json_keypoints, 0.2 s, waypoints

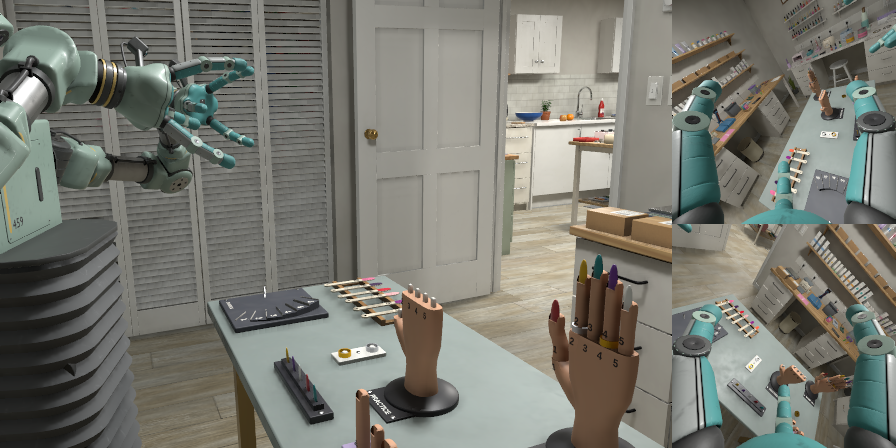R 456 -138 1181, 78 56 -29, 61 -78 14, 142, tips 0 -82 147, 71 41 147, -71 41 147. L 446 160 1190, 77 -64 -7, -64 -77 1, 142, tips 0 82 147, 71 -41 147, -71 -41 147. Base. Camera 577 -1010 1201, 6 98 -21, 100 -6 -3
{"right": {"points": [362.9, -205.0, 1215.6, 406.9, -74.9, 1169.8, 505.8, -201.4, 1192.4], "thumb": [0.0, -81.8, 146.7], "index": [70.7, 40.8, 146.7], "middle": [-70.7, 40.8, 146.7]}, "left": {"points": [354.5, 236.2, 1198.4, 394.6, 97.3, 1191.4, 498.3, 221.8, 1189.4], "thumb": [0.0, 82.0, 146.6], "index": [71.1, -41.0, 146.5], "middle": [-71.1, -41.1, 146.5]}, "base": [0.0, 0.0, 0.000]}

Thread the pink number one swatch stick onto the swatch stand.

{"right": {"points": [366.5, -205.1, 1214.3, 410.3, -74.9, 1168.3, 509.3, -201.3, 1190.3]}, "left": {"points": [358.0, 235.9, 1197.4, 398.0, 96.9, 1190.1, 501.8, 221.4, 1187.7]}, "base": [29.1, -6.8, 0.032]}
